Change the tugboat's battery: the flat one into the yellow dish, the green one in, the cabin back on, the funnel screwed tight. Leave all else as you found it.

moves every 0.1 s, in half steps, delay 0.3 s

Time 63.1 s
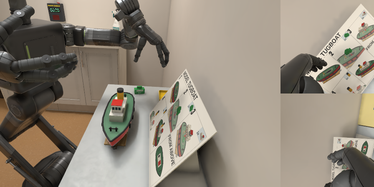C530 R461516331567452556569569476096t515488623i521606624m504606625r487607622l472604602e335533317 L513558419500600500407500536096t515512623i521394624m504394625r487393622l472396602e488553495

R550572484655500519500e548580479
R559596514652496531500e560574481
R563612546653492539500e567562485
R560624570646492550500e574546488
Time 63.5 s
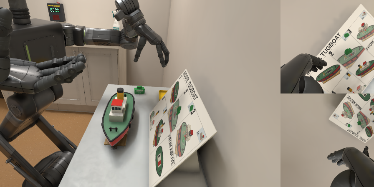C530 R469523320574434484564560547096t515488623i521606624m504606625r487607622l472604602e341550312 L513558419500600500407500536096t515512623i521394624m504394625r487393622l472396602e488553495

R547620574636498554500e571528491
R532604563618506555500e561512493
R516584546600514552500e550496495
R504572536586522549500e543490496
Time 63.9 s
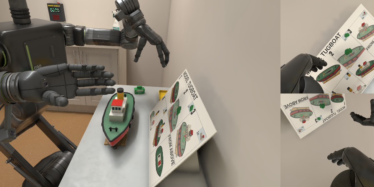C530 R481550329586499449551505586096t515488623i521606624m504606625r487607622l472604602e355560310 L513558419500600500407500536096t515512623i521394624m504394625r487393622l472396602e489553494

R498564532578526547500e540488497
R495554533572530545500e541484500
R491548533564532544500e539482499
R484542532557534541500e537480500
